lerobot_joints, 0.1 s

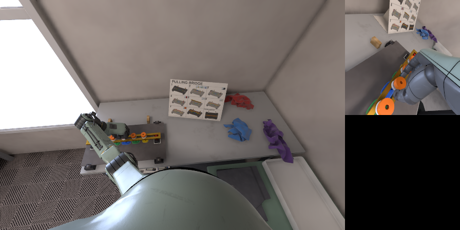R joints -56 37 55 -33 -110 115, 492 410 133, 0 0 -100, 42 -91 0, 23, tips 20 27 149, 20 85 150, 8 52 88, -14 49 79. Torso joints 836. Base. Head 10 53. Camera 103 14 948, 60 10 -80, 17 -98 0
{"j1.pos": -56.2, "j2.pos": 37.0, "j3.pos": 54.9, "j4.pos": -33.0, "j5.pos": -109.9, "j6.pos": 114.6, "grip.pos": 20, "thumb_x.pos": 19.7, "thumb_y.pos": 26.6, "thumb_z.pos": 148.6, "index_x.pos": 19.8, "index_y.pos": 85.4, "index_z.pos": 149.9, "middle_x.pos": 8.3, "middle_y.pos": 51.7, "middle_z.pos": 88.4, "ring_x.pos": -13.7, "ring_y.pos": 48.5, "ring_z.pos": 79.3, "t1.pos": 835.5, "forward.pos": 0.0, "left.pos": 0.0, "turn_left.pos": 0.0, "pan.pos": 10.0, "tilt.pos": 52.8}

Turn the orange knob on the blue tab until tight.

{"j1.pos": -57.2, "j2.pos": 30.2, "j3.pos": 66.6, "j4.pos": -37.0, "j5.pos": -104.4, "j6.pos": 98.1, "grip.pos": 20, "thumb_x.pos": 19.4, "thumb_y.pos": 25.9, "thumb_z.pos": 147.9, "index_x.pos": 19.3, "index_y.pos": 85.5, "index_z.pos": 150.4, "middle_x.pos": 8.0, "middle_y.pos": 52.0, "middle_z.pos": 89.9, "ring_x.pos": -13.6, "ring_y.pos": 48.9, "ring_z.pos": 79.8, "t1.pos": 835.6, "forward.pos": 0.0, "left.pos": 0.0, "turn_left.pos": 0.0, "pan.pos": 9.9, "tilt.pos": 52.8}
